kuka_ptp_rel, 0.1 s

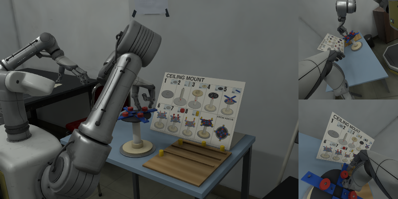R joints 142 38 -111 111 101 -71 114, 588 11 192, 1 -2 -100, 92 -40 2, 18, tips 15 27 134, 17 74 136, 7 48 76, -11 44 70. L joints 81 99 -47 95 136 -90 -39, 509 448 235, 0 -1 -100, -36 93 0, 104, tips 6 35 118, 25 -136 118, 7 -137 118, -12 -138 114. Torso joints 475. Base. Camera -252 -830 611, 68 66 -31, 68 -73 -5

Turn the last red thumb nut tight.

R: PTP_REL {A1 -2.25, A2 3.55, A3 1.26, A4 1.98, A5 -3.57, A6 5.33, A7 -9.27}
R: GRIP(18.2)
L: PTP_REL {A1 -0.03, A2 0.02, A3 -0.01, A4 -0.02, A5 0.01, A6 0.01, A7 -0.05}
